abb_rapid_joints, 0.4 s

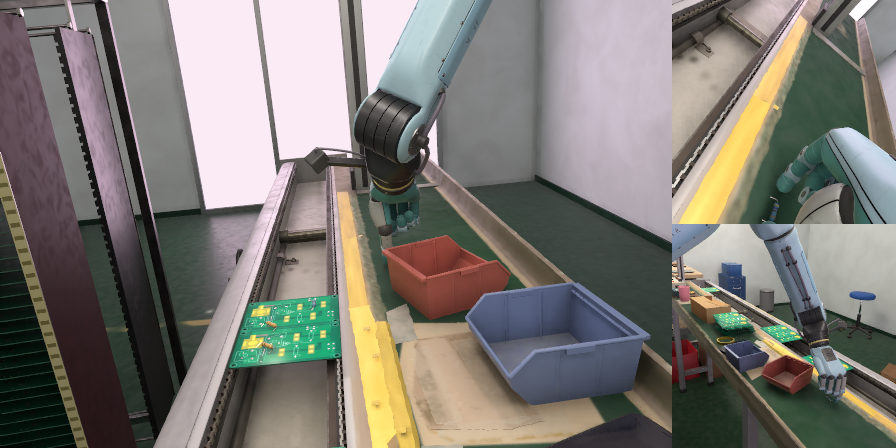R joints -32 48 12 102 117 -54 -40, 748 235 19, 0 0 -100, 65 -76 0, 17, tips 16 24 124, 15 69 125, 7 44 74, -10 40 66, -21 39 60. Torso joints 564. Camera 272 809 302, 68 -67 -30, -72 -69 -10
MoveAbsJ [-32.3,47.7,11.9,101.6,116.7,-53.6,-40.3], vmax, fine, tool0;
g_MoveTo 16.8;
Set_thumb [15.5,24.5,123.8];
Set_index [15.2,68.8,125.0];
Set_middle [6.7,43.9,73.9];
Set_ring [-9.8,39.9,65.8];
Set_little [-21.3,38.9,59.6];
Set_torso [564.4];

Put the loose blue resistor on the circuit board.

MoveAbsJ [-32.5,48.4,11.7,101.4,116.4,-53.3,-39.6], vmax, fine, tool0;
g_MoveTo 16.0;
Set_thumb [15.5,26.0,124.3];
Set_index [15.6,67.0,125.0];
Set_middle [6.6,44.0,74.1];
Set_ring [-9.8,39.8,65.7];
Set_little [-20.9,39.2,59.0];
